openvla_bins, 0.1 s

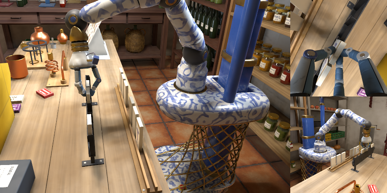R -211 -13 869, 9 98 19, -96 14 -23, 7, tips 0 -16 146, 6 6 143, -7 6 143. Base. Camera 577, 5 -87 -48

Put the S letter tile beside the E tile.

128 128 128 128 128 128 19 128 127 128 129 129 128 127 128 128 128 128 128
